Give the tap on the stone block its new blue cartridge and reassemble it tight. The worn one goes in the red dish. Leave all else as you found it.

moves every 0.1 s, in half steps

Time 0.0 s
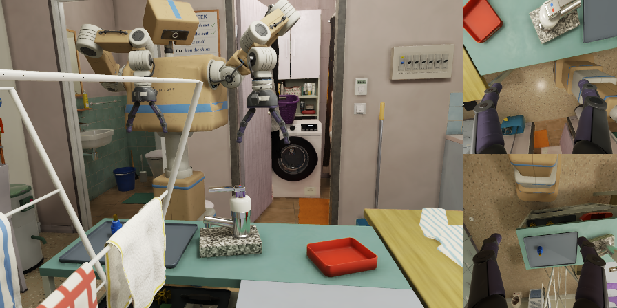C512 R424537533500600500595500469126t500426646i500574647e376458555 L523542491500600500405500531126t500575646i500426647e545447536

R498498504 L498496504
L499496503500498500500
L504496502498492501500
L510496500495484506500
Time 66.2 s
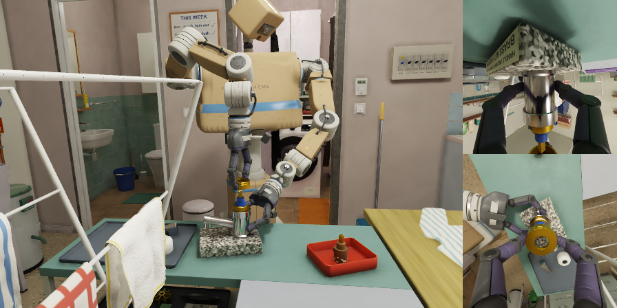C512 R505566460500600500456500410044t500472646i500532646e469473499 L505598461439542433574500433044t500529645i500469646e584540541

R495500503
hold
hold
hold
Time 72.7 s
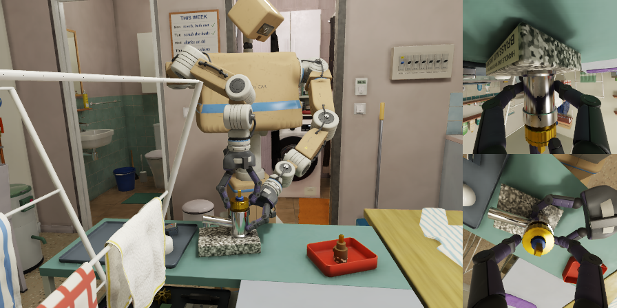C512 R504580460499600501586500552061t500461646i500539646e471486497 L504598461438542434573500432044t500529645i500469646e584540541

R499498503500380500500e508508502
R499498503500384500500e506506501
R499496503499380498500e499502498
R498496504500382500500e502502499
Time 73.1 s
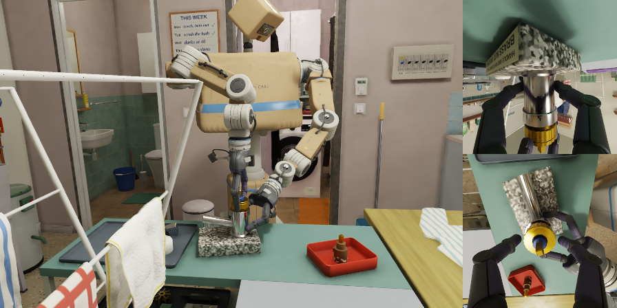C512 R504580460499600501515499599061t500461646i500539646e471486497 L504598461438542434573500432044t500529645i500469646e584540541

R498498504500382500500e503502501
R501498504500380500500e503502501
R499498503500382500500e503502501
R501496504500380500500e501502497
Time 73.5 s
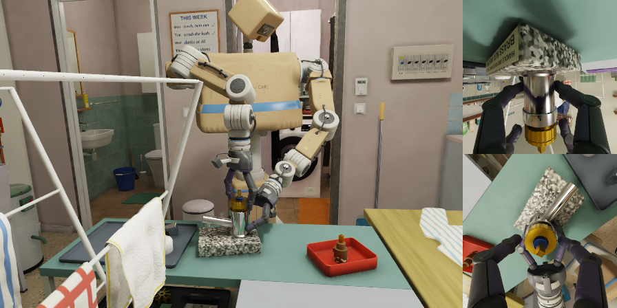C512 R504581460499600500433499574061t500461646i500539646e470486497 L504598461438542434573500432044t500529645i500469646e584540540

R501496504502380499500e502502499
R499498503502380499500e503502501
R499498503499382498500e497500499
R499496503499382498500e497502499
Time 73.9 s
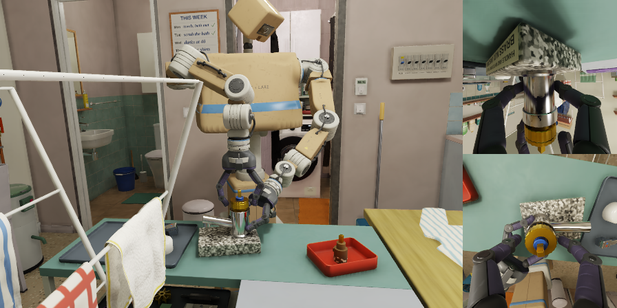C512 R504580460500600500400500495061t500461646i500539646e469485497 L504598461438542434573500432044t500529645i500469646e584540540

R499498503500380500500
R499498503500380500500e508496504
R502496503500382500500t500505500i500495500
R499496503500382500500
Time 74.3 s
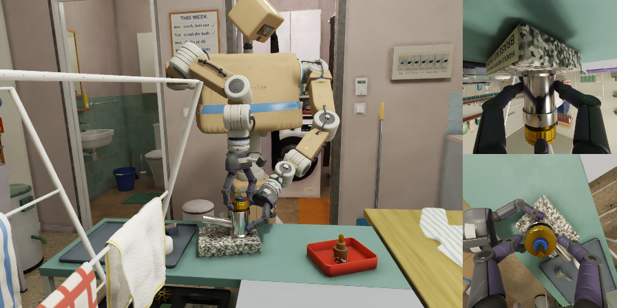C512 R504581460500600500441500419057t500463646i500537646e470483497 L504598461438542434573500432044t500529645i500469646e584540540

R499496503500406500500t500505500i500495500
R499496503500456500500t500504500i500495500
R501498504500490500500t500504500i500495500
Rt500504500
Rt500505500i500492499
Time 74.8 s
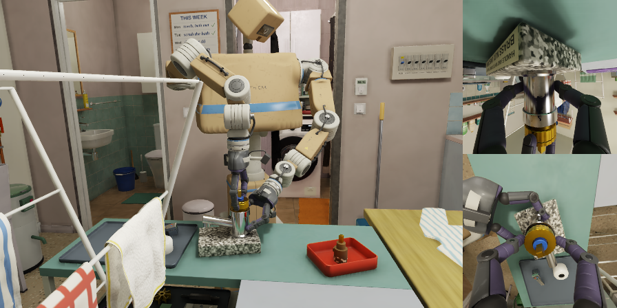C512 R504580460500600500469500405048t500468646i500533646e471481498 L504598461438542434573500432044t500529645i500469646e584540540

Rt500517496i500474493
Rt500528490i500458482
R499498503500526500500t500531487i500454478
R499496503500574500500t500533487i500453477
R499496503500608500500t500532487
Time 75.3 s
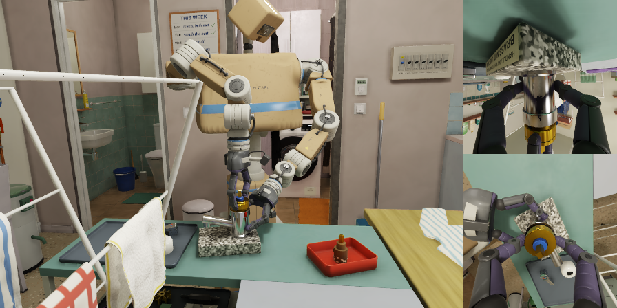C512 R504581460500600500447500415044t500470645i500531646e470482497 L504598461438542434574501432044t500529645i500469646e584540540

R498496504500618500500
R498496504500620500500
R499496506500620500500
R499496506500618500500
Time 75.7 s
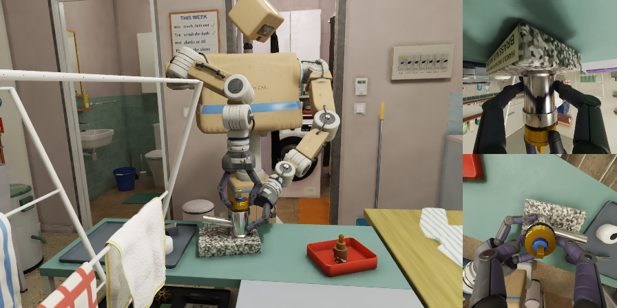C512 R504581460500600500401500488044t500470645i500531646e468487496 L504598461438542434574500432044t500529645i500469646e584540540

R500496507500618500500
R500496507501618502500
R501496509502620499500
R501496509500618500500e505508504
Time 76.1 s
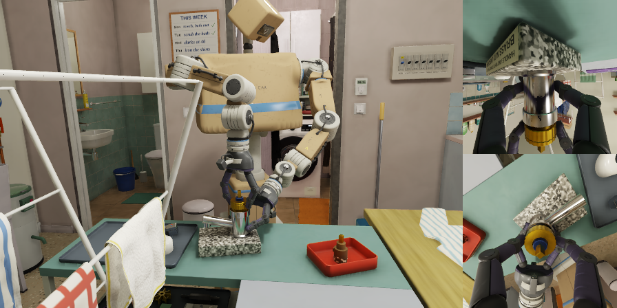C512 R503581460500600500429500570044t500470645i500530646e468492496 L504598461439542433574500432044t500529645i500469646e584540540

R501496509500616500500e507500503
R503496508500618500500e508502502
R504496509500618500500e508504502
R504496509500620500500e507502503
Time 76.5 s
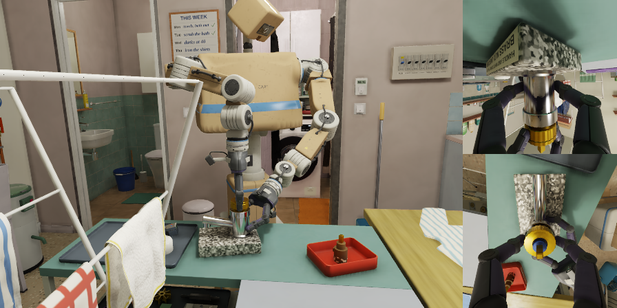C512 R503581460500600500508500600044t500470645i500530646e468492496 L504598461439542433574500432044t500529645i500469646e584540541

R505496507500618500500e509500506
R505496507500618500500e513500501
R505496507500620500500e509502503
R505496507500620500500e508502504
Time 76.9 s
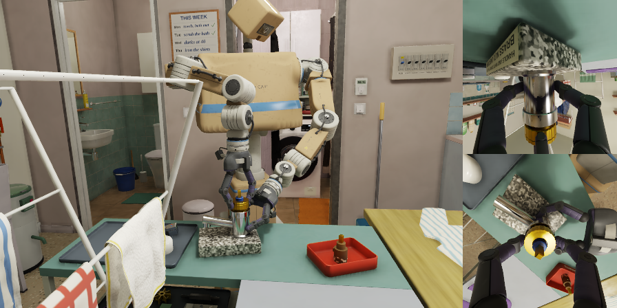C512 R503581461500600500583500556044t500470645i500530646e468492496 L504598461439542433574500432044t500529645i500469646e584540541

R505496504500618500500e511502502
R505496504500620500500e508502502 Le496500501
R502496503498620501500e508502504
R502496503498620501500e508502504
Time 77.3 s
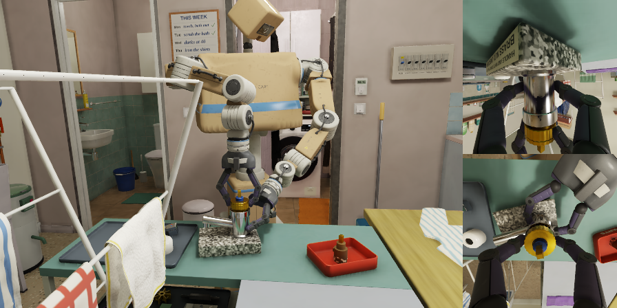C512 R504581461500600501596500472044t500470645i500530646e469492496 L504598461439542433574500432044t500529645i500469646e584540541

R502496503500618500500e507502503
R501496502500620500500e508502502
R499496503498618501500e506504501 Le496500501
R499496503498620501500t500517495i500474492
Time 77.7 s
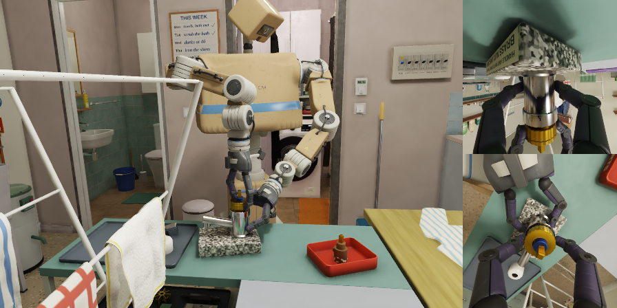C512 R504581461500600500539500408044t500470645i500530646e469492496 L504598461439542433574500432044t500529645i500469646e584540540

R499496503500618500500t500500499i500499500e508510502
R498496504500592500500t500498500i500502500
R498496504500546500500t500496500i500504500
R498498504t500493500i500507500
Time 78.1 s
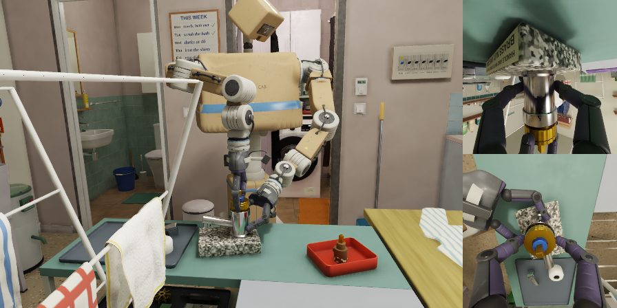C512 R504581460500600500476500403050t500467645i500533646e469494496 L504598461438542434574500432044t500529645i500469646e584540541

Rt500492500i500507500
Rt500495500i500505500
Rt500499501i500502500
hold
R502496506
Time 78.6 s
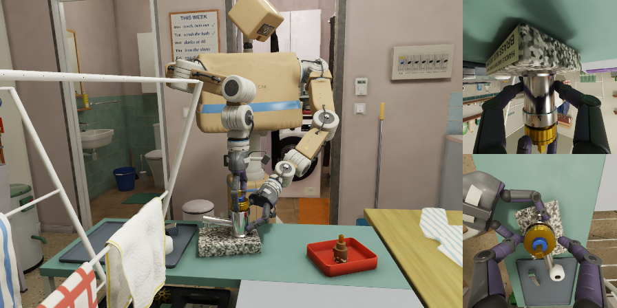C512 R504581460500600500476500403062t500460646i500539646e469494496 L504598461438542434574500432044t500529645i500469646e584540541

hold
hold
hold
R499498503500452500500
R501498504500404500500
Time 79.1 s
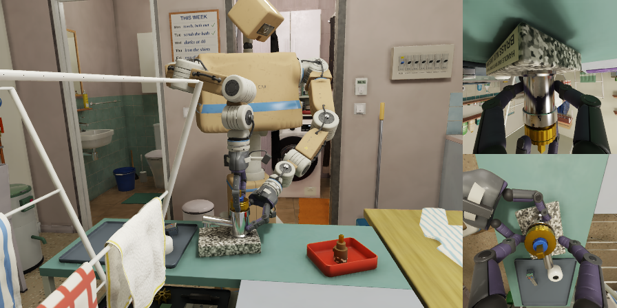C512 R504581460500600501489501401062t500461646i500539646e469493496 L504598461438542434574500432044t500529645i500469646e584540541

R501496504500386500500
R499496503500384500500
R499496503499386498500
R498498504499386498500e501476502
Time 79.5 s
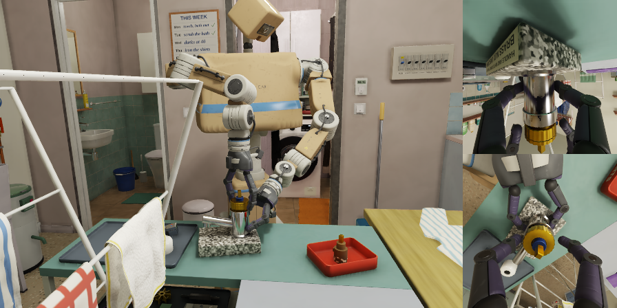C512 R504581460500600500568500427062t500461646i500539646e469490496 L504598461438542434574500432044t500529645i500469646e584540541

R498498504500386500500 Le496500501
R501496504500386500500
R501498504500388500500e506498501
R501494502500384500500e507506500
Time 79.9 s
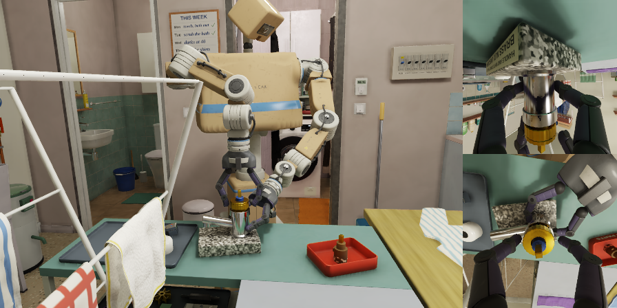C512 R504581461500600500600500504062t500461646i500539646e469486497 L504598461438542434574500432044t500529645i500469646e584540541

R499498503500386500500
R499498503500384500500e507500500
R501496504500386500500e504510499
R501498504500384500500
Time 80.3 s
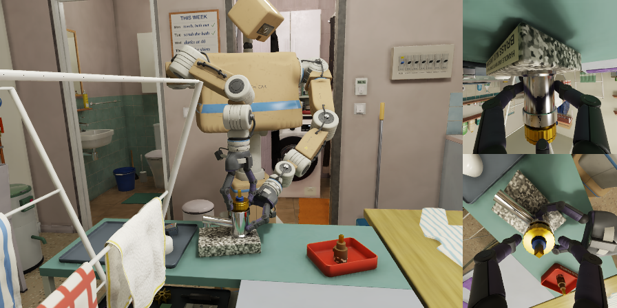C512 R504581460500600501563500578062t500461646i500539646e470486497 L504598461438542434574500432044t500529645i500469646e584540541

R499498503500384500500e506502501
R499496503500384500500e503502501 Le496500501
R501496504500384500500e504508499
R499496503499386498500
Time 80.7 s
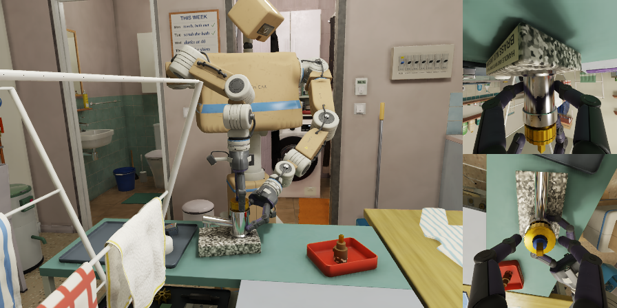C512 R504580460500600500482500598062t500461646i500539646e470486497 L504598461438542434574500432044t500529645i500469646e583540541

R501500504500384500500e506502501
R499496503500384500500e506504501 Le496500501
R501496504500386500500e504504499
R499496503499384498500e500504500
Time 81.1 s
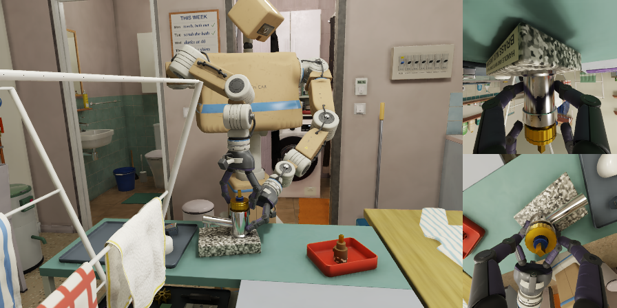C512 R504580460500600500413500550062t500461646i500539646e470485497 L504598461438542434574500432044t500529645i500469646e584540541

R501500504500386500500e506506501
R499498503500386500500e506504501 Le497500499
R499496503500386500500e504504499
R499496503500384500500t500505500i500495500
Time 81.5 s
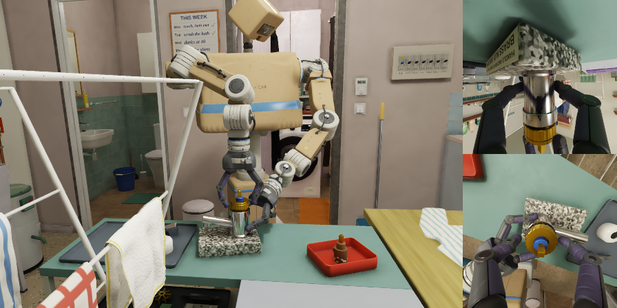C512 R504581460500600500406500467062t500461646i500539646e470486497 L504598461438542434574500432044t500529645i500469646e584540541

R501498504500386500500
R501496502499394498500t500505500i500495500
R499496503499432498500t500505500i500495500
R499498503500474500500t500506500i500495500
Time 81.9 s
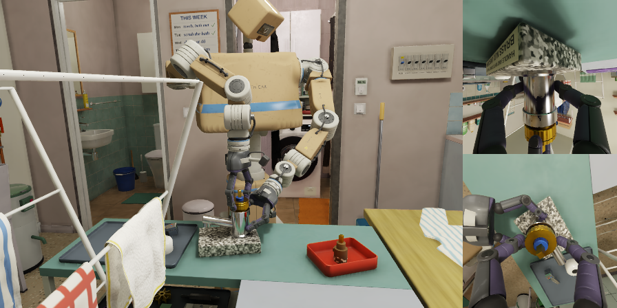C512 R504581461500600500450500413051t500467646i500534647e471482497 L504598461438542434574500432044t500529645i500469646e584540541

R499498503t500506500i500500501
Rt500506499i500492499
R499498503500510500500t500518494i500473492
R499498503500550500500t500528489i500457482
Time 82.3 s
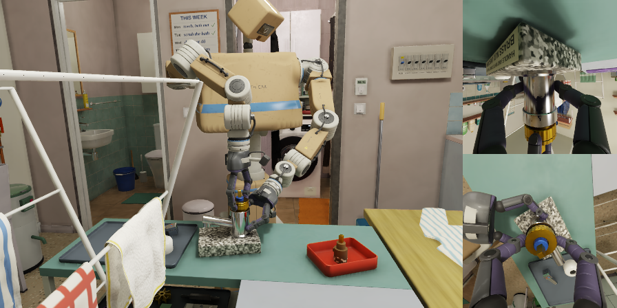C512 R504581461500600500450500414046t500470646i500533647e471482497 L504598461438542434574500432044t500529645i500469646e584540541

R501496502500592500500t500532486i500453477
R498496501500614500500t500532486i500452477
R498496501500618500500
R498496504498616501500
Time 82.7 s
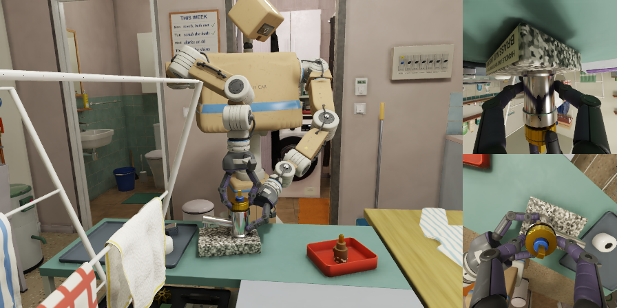C512 R504581460500600500404501473044t500471646i500532646e469487497 L504598461438542434573500432044t500529645i500469646e584540541

R498496504498616501500
R498496504500618500500
R498496504500616500500
R499496506500616500500
